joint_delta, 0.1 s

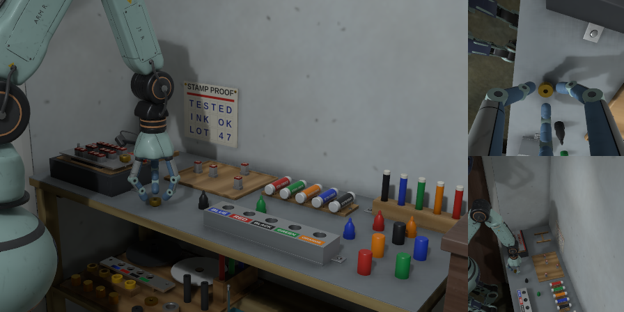R joints 2 18 133 0 20 4, 321 -10 32, -1 0 -100, 100 -10 -1, 39, tips 0 -28 147, 23 14 146, -24 14 147. Torso joints 238. Base. Camera -409 -1071 517, 65 70 -29, 74 -68 1

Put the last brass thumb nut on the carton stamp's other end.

R500519501501479499500t500500500i500499500m500500500
